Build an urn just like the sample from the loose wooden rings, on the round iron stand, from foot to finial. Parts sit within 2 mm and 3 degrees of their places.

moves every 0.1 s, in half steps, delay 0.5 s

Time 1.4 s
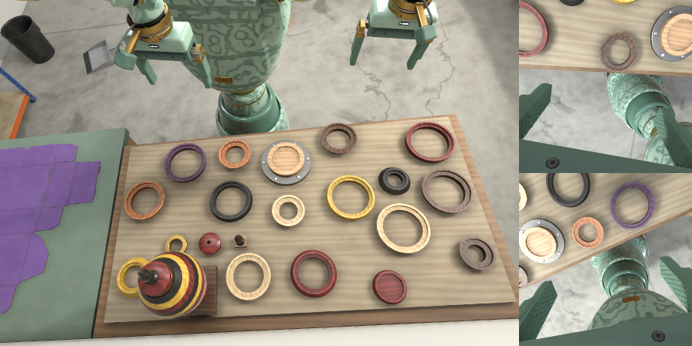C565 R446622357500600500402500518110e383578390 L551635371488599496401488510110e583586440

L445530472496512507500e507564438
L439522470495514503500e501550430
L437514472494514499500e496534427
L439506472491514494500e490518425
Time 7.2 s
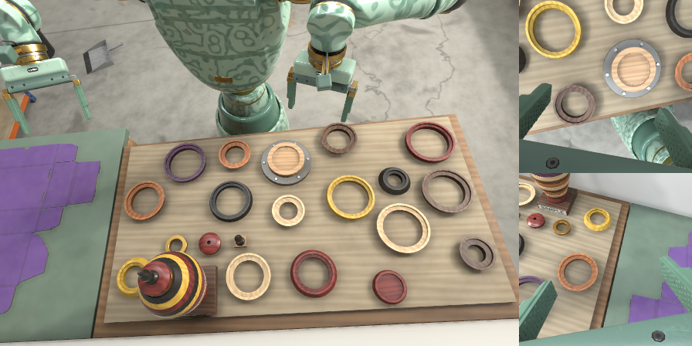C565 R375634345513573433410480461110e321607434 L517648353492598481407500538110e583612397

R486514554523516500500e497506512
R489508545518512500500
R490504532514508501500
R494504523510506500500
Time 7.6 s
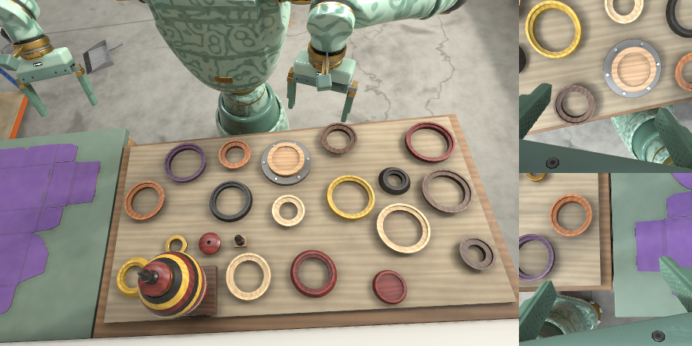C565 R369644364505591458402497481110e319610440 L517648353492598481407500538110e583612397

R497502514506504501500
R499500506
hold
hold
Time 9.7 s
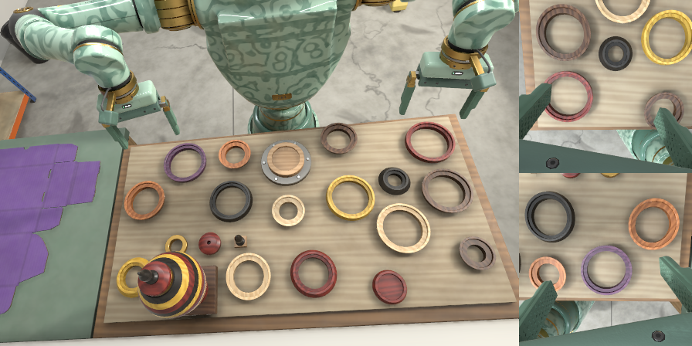C565 R424648340505598480403499474110e364611392 L578648347496598479401499516110e632612405

E483498
E456493
E427489
E413487
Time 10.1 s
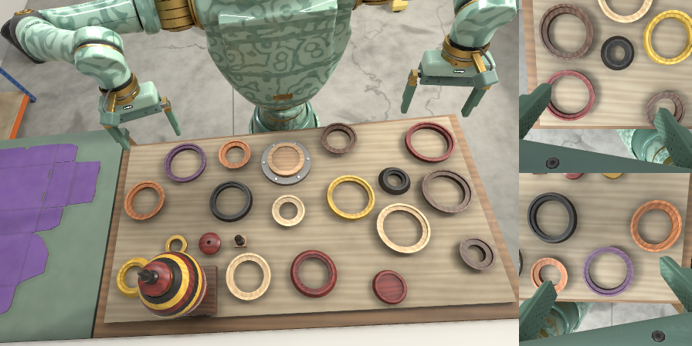C565 R424648340505598480403500474110e364611392 L578647348497598479401500516110e633612405

E421488
E448492
hold
hold
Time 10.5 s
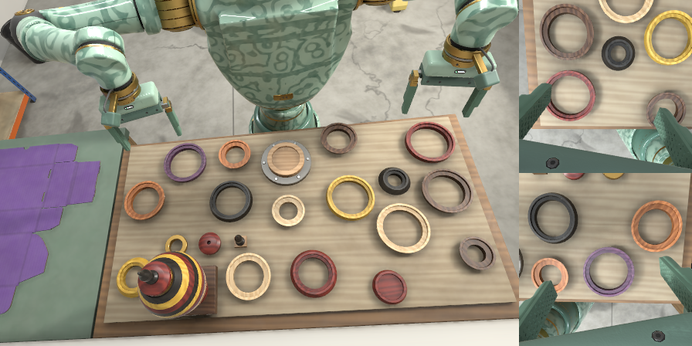C565 R424648340505598480403500474110e364611391 L578648348497598479401500516110e633612405

hold
hold
hold
hold
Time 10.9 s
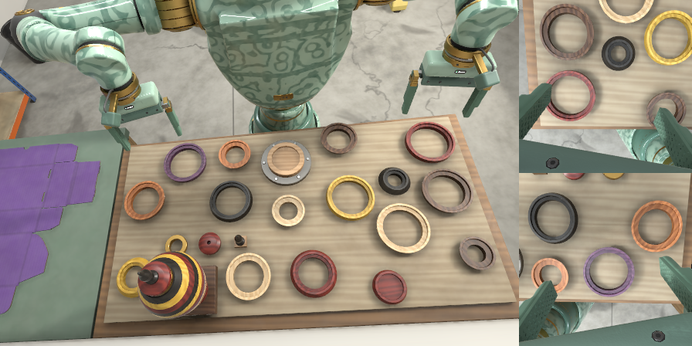C565 R424648340505598480403500474110e364611391 L578648348497598479401500516110e633612405

L493502478498500500486
L486508451
L481524429496502502500
L478538415492504502500
L476548409488504501500
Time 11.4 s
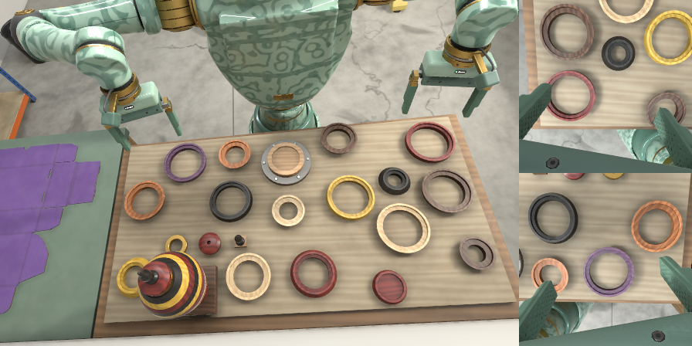C565 R424648340505598480403500474110e364611391 L578648348496598479401500516110e633612405

L474552407488504501500
L474556409488506503500
L474558409486506503500
L476558409484506503500
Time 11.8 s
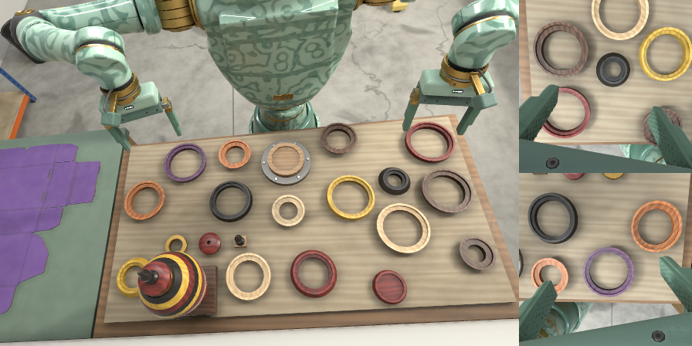C565 R424648340505598480403500474110e364611391 L575651336496597477401499517096e630611398

L476558411484506503500
L476558411486506503500
L474558411486504501500e460532454
L474558411486504501500
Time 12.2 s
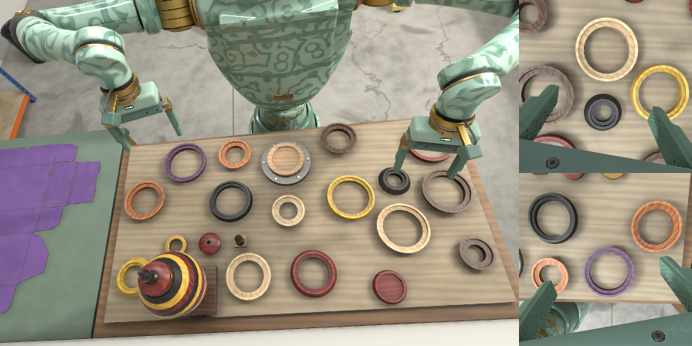C565 R424648340505598480403500474110e364611391 L570663316493595470402499520096e625615385

L476558413486504501500
L476558413488504503500
L478554415490504502500
L481542429492504502500
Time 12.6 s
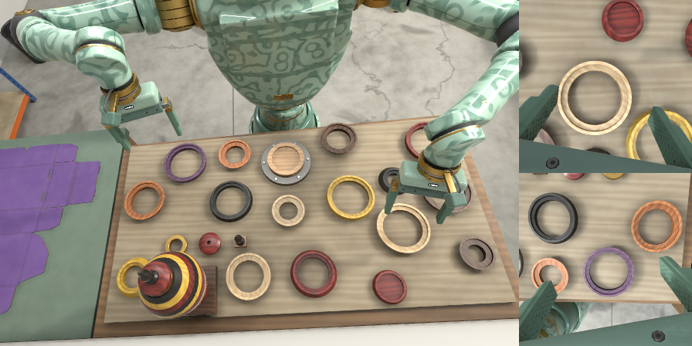C565 R424648340505598480403500474110e364611391 L565675297490592462403499524096e618623375

L484528447494502502500
L491512472
L496502490496500500500
hold
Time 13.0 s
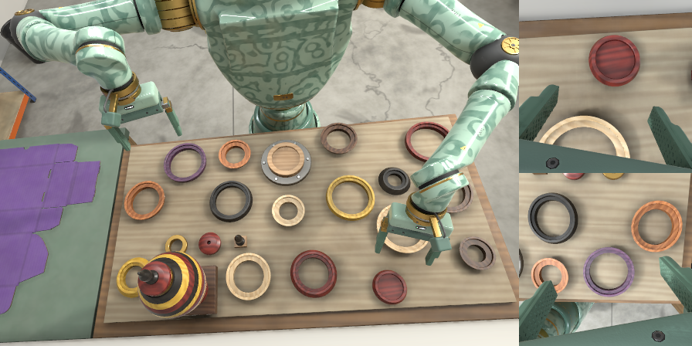C565 R424648340505598480403500474110e364611391 L559688278487588455404499527096e607631364

hold
hold
hold
hold
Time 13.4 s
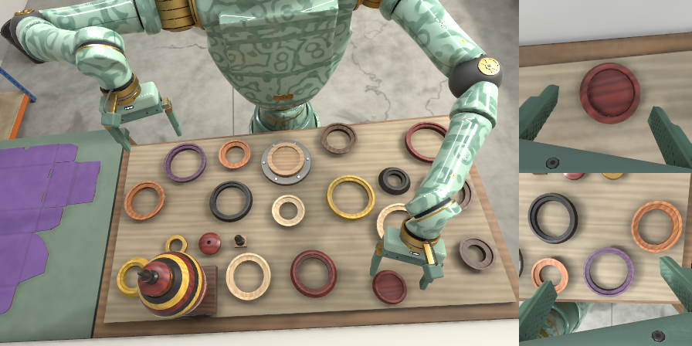C565 R424648340505598480403500474110e364611391 L557694268486587453404499528096e597636358

L500496500
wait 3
L494500500
L490502498
L490510492
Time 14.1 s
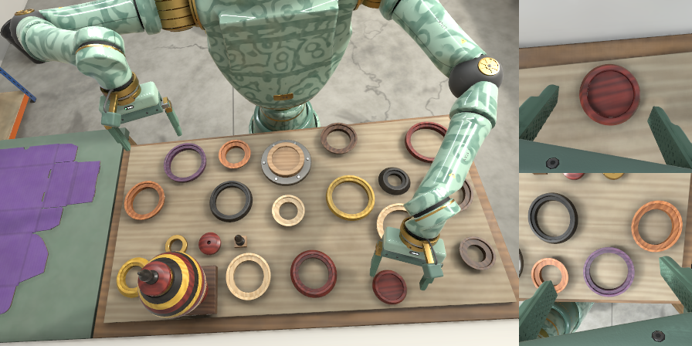C565 R424648340505598480403500474110e364611391 L557693268486587452404500528096e597636358

L492518490
L495522488
L497520488
L496514492
L498508496
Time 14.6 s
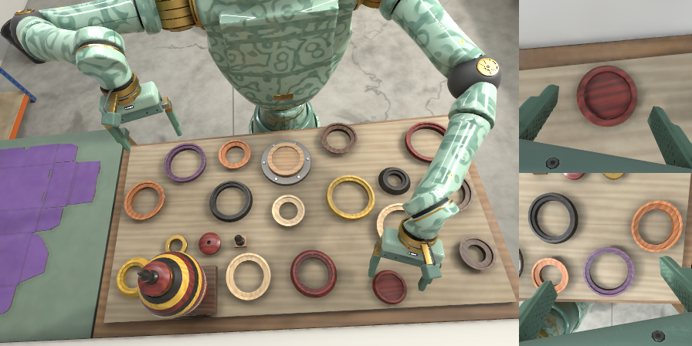C565 R424648340505598480403500474110e364611391 L556693267486587452404500528096e596636358

hold
L500500500
L500498500500500500485
hold
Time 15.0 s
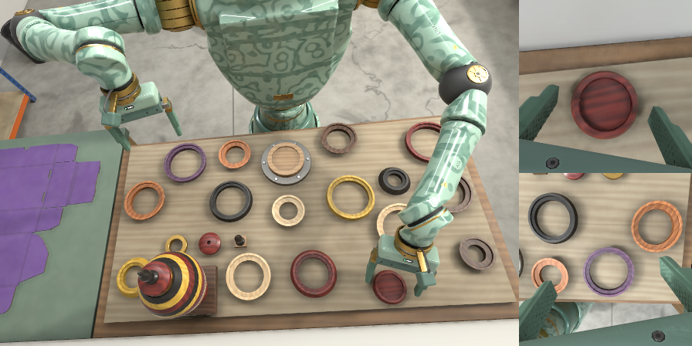C565 R424648340505598480403500474110e364611391 L554698265486587452404500528096e591639356

hold
hold
L500500502500500500460
L500500502500500500460
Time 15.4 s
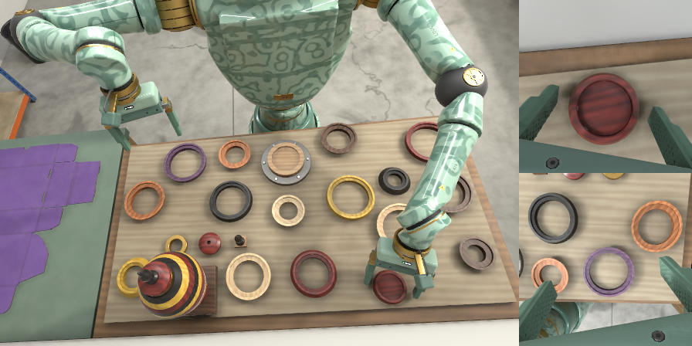C565 R424648340505598480403500474110e364611391 L554699264486587452404500528096e590639356

L500500502500500500490
L500500500500500500490
L500500500500500500490
hold
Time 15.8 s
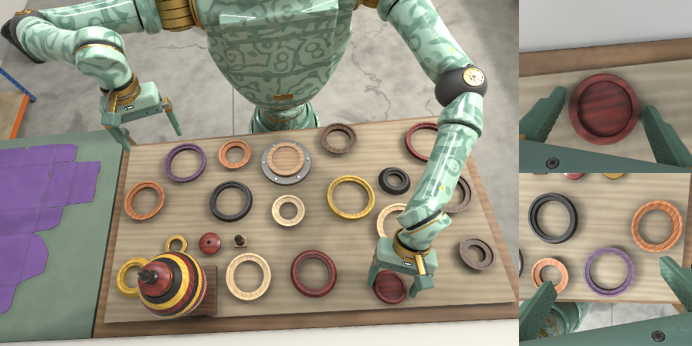C565 R424648340505598480403500474110e364611391 L554699264486587452404500528081e590639356

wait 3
L489488516
L478476533
L463468556500504500500e537474514
L451466574500506500500
L446466584500508500500
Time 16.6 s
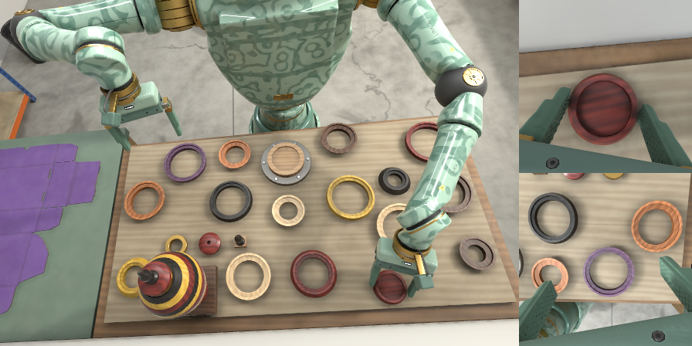C565 R424648340505598480403500474110e364611391 L554699264486587452404500528073e590639356

L442470587502508502500
L440472589502508502500
L440474589502510500500
L440480589502510500500
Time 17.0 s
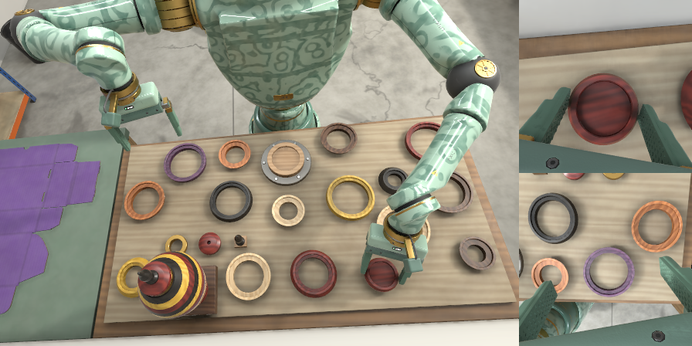C565 R424648340505598480403500474110e364611391 L548694273485586452405500530073e595636358

L440484589500510500500
L438486589500512500500e494488494
L438490591502512500500e488488489
L438494591502510500500e479494485
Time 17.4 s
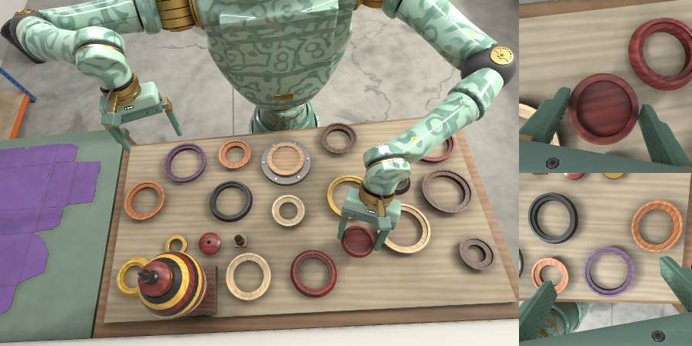C565 R424648340505598480403500474110e364611391 L536688291482586453406500535073e602633361

L438498591500510500500e471498481
L438502593500510500500
L440506591500508500500
L440510589500508500500
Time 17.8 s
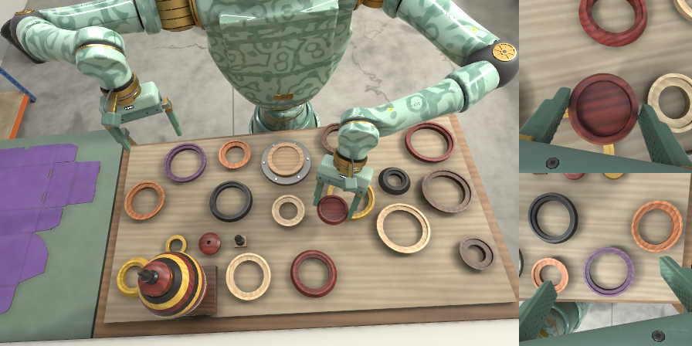C565 R424648340505598480403500474110e364611391 L523685310479586454409500542073e602631361

L442514587502508500500
L453512574502506502500
L465510554
L483506529500502500500
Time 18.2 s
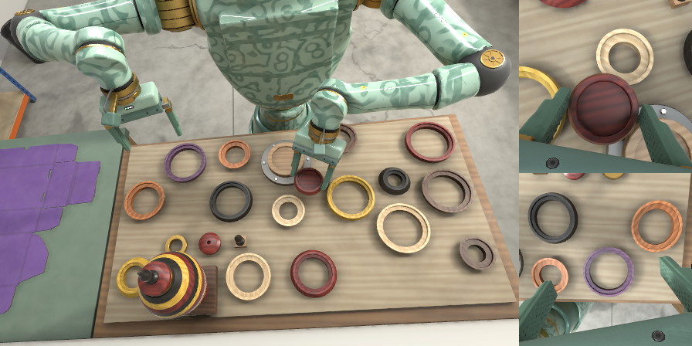C565 R424648340505598480403500474110e364611391 L510685330476587456413500549073e596630357

hold
hold
hold
L500498500
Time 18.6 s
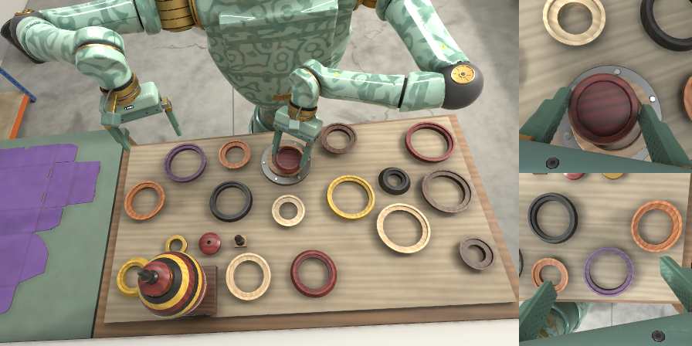C565 R424648340505598480403500474110e364611391 L499688347474587458415500552073e584632352

L500500500
L500506502
L500514504
L500512504
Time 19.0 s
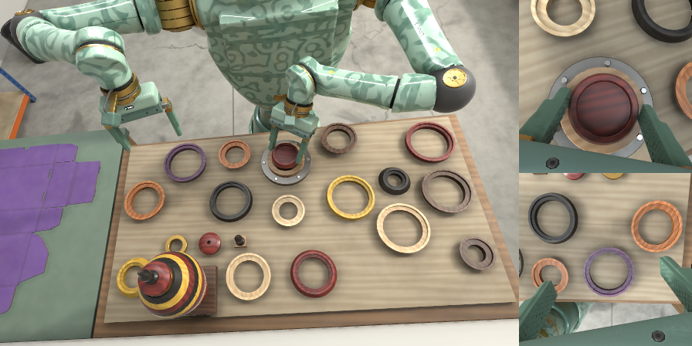C565 R424648340505598480403500474110e364611391 L497688349474587458415500553073e580633351

L500508502
L500508502
L500510502
L500508502
L500504500
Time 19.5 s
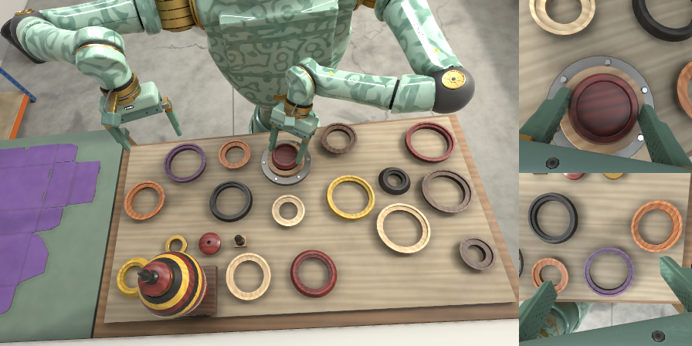C565 R424648340505598480403500474110e364611391 L497690349474587458415500553073e580634351

L500502500
hold
hold
L500498500500500500523
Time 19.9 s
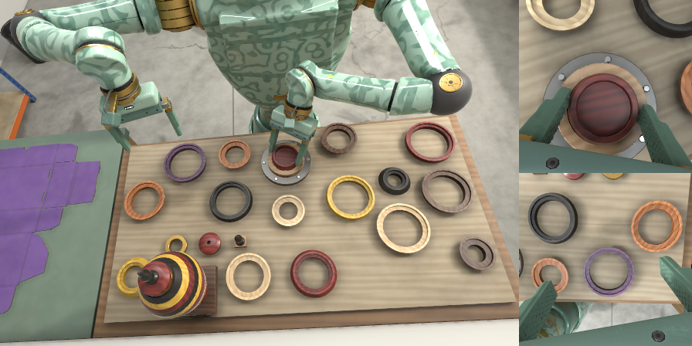C565 R424648340505598480403500474110e364611391 L497692349474587458415500553073e580636351

hold
hold
hold
L502496504
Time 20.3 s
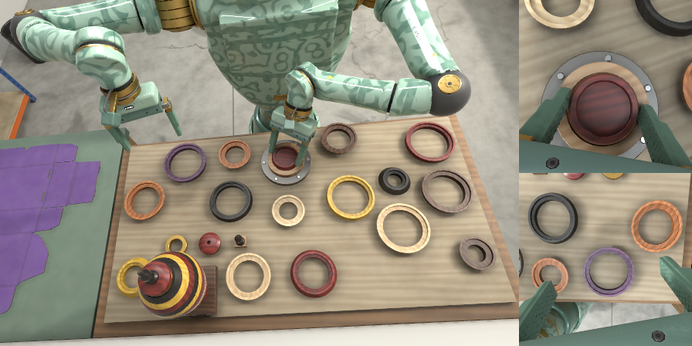C565 R424648340505598480403500474110e364611391 L497693349474587458415500553073e580637351

L508480510
L515464515
L536468498500498500500
L555480473502496500500
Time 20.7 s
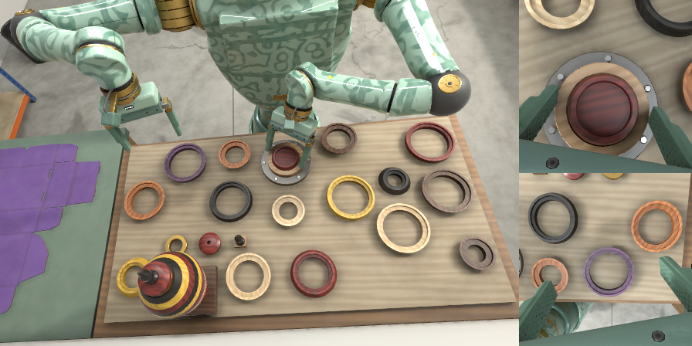C565 R424648340505598480403500474110e364611391 L497693349474587458415500553096e580637351

L574486453504494498500
L587488446504492498500
L589488446504490498500
L591490446504490498460
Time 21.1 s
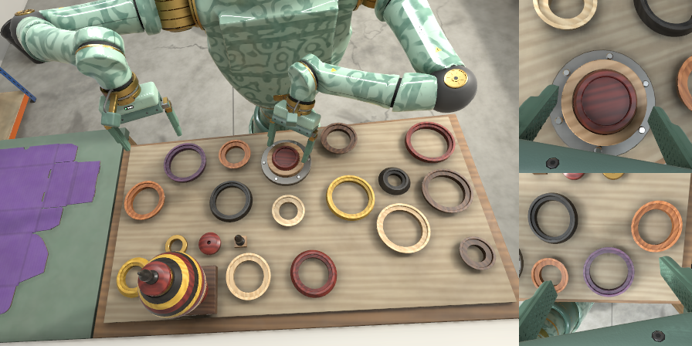C565 R424648340505598480403500474110e364611391 L500688351474587458415500553096e581634351

L591492444504488498460
L591494444504488498460
L591496444506488496460
L591498444506486496460
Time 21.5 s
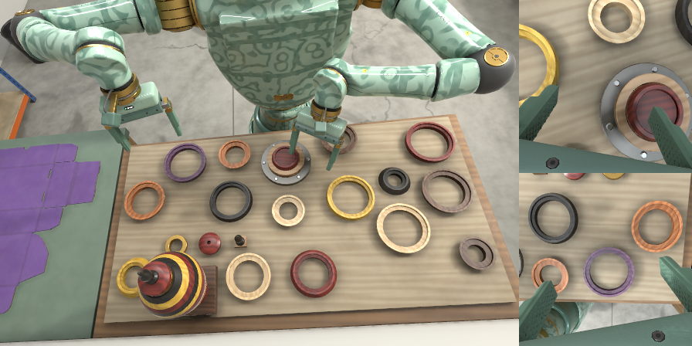C565 R424648340505598480403500474110e364611391 L516685341476588458413499549096e598630358

L591502446504486496482
L591504446504486498500
L591504446506486498500
L591506446506488496500
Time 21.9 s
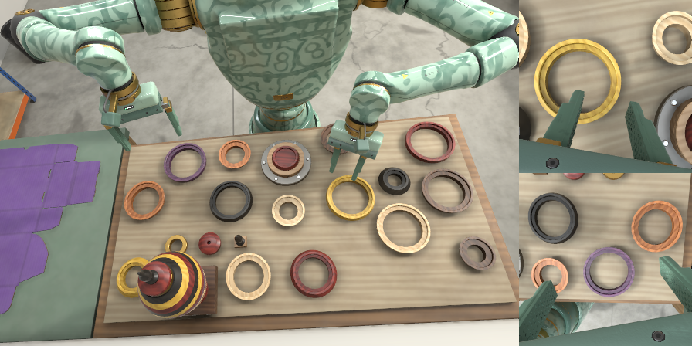C565 R424648340505598480403500474110e364611391 L536684329481590460409499541032e614627370

L591508446506488496500
L589510446504486496500
L591512446504486496500
L589514448504488498500
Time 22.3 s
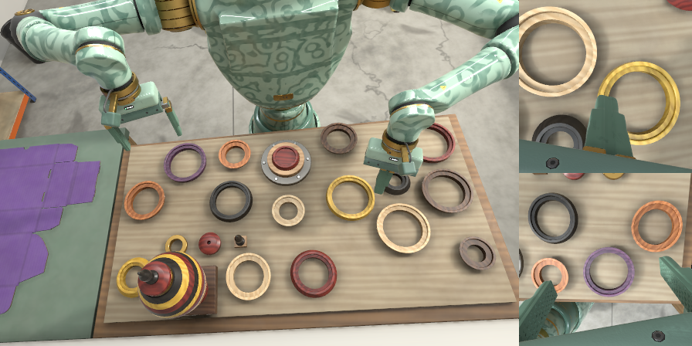C565 R424648340505598480403500474110e364611391 L555684317486591462405498532000e621626379

L589516446504490498500e491500488
L587518446504490496500
L585520446502490496500
L580522450502492498500
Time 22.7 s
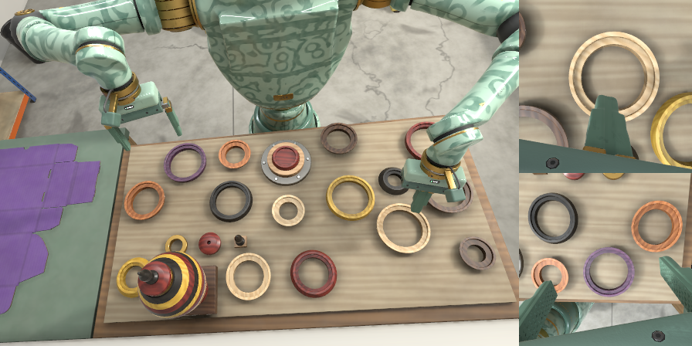C565 R424648340505598480403500474110e364611391 L575686305491593465403499523000e623627381

L566518457502494498500
L548514468
L523506481500498498500
hold
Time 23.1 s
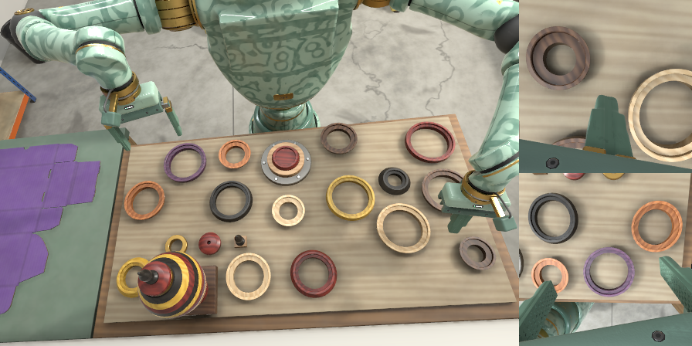C565 R424648340505598480403500474110e364611392 L594690293495595468401499515000e621627379

hold
hold
L496510496
L494520492
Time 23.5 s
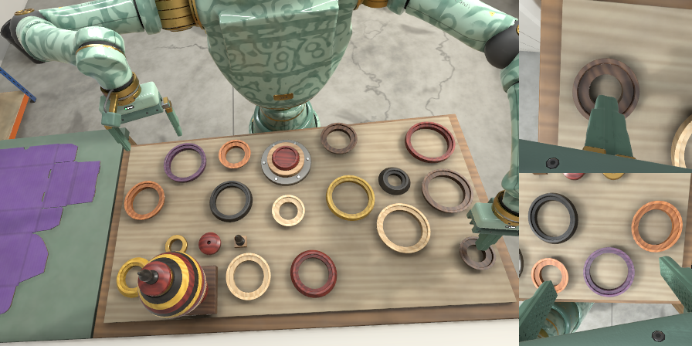C565 R424648340505598480403500474110e364611392 L607694285496595470401499511000e616630373

L494524490
L496520492
L498514496
L500508498498500500515
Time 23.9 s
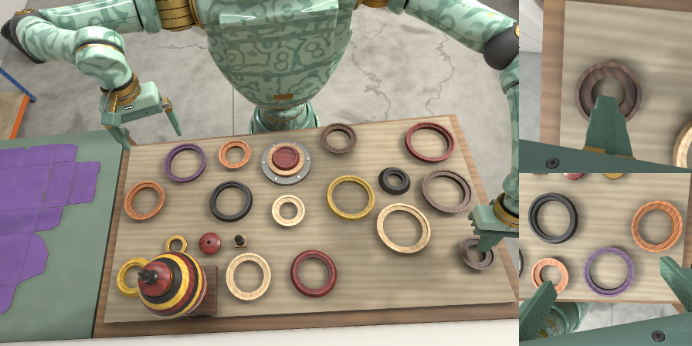C565 R424648340505598480403500474110e364611392 L607694284497595469401500511000e615630372

hold
L500500500500502500520
hold
L498500500500502500500
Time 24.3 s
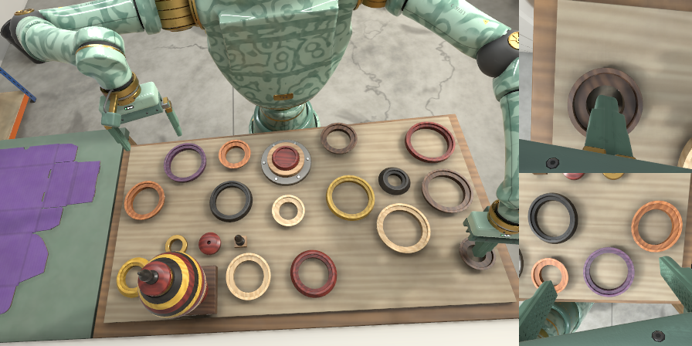C565 R424648340505598480403500474110e364611392 L606699282497595470401500511000e612633370

hold
hold
R514500495500498500460 L492480508500502500500
R533504490500496500460 L477462515
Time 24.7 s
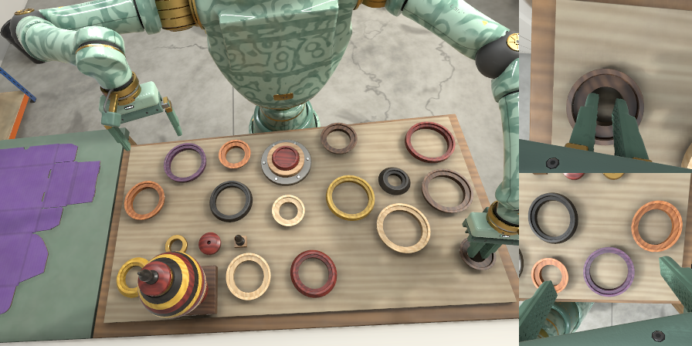C565 R424648340505598480403500474110e364611392 L606700282496595469401500512017e612634370

R551512482500494500460 L453454530500504500500
R563522479500492500460 L428458545500508500500
R569532477500488500460 L413464556500510500500e525472523
R569536475500486498460 L411470558502510502500
R571540475498484498470 L407474560502510502500
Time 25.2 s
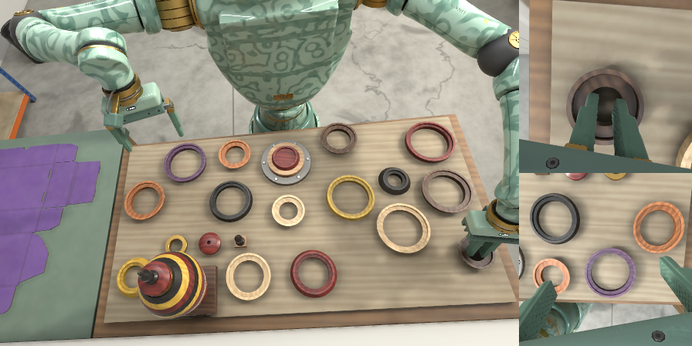C565 R426648339505598480404500473096e365610390 L604697283496595469401500513017e613633370

R571542475498482498500 L405478558502510500500
R569544477500482500500 L405484560502512500500
R567544475500482500500 L405486560500514502500
R567544475498482498500 L405488560500514502500
